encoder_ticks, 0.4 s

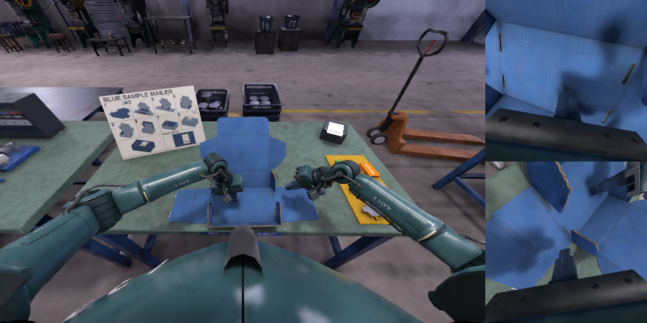R joints 24 47 -38 101 -109 58 -128, 473 -179 69, 30 55 -78, 30 73 62, 0. L joints 50 22 -73 84 -118 73 -124, 454 31 15, 1 -26 -96, 1 96 -26, 0. Torso joints 475. Base. Head 0 46. Camera 108 1 584, 70 0 -72, 0 -100 0
2318,2580,1617,3199,804,2710,590,0,2620,2302,1217,3008,704,2880,637,0,475,0,0,2048,2049,2571

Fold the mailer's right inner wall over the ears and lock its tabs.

2368,2648,1580,3210,814,2840,522,0,2611,2295,1211,2987,699,2865,629,0,474,0,0,2048,2048,2570
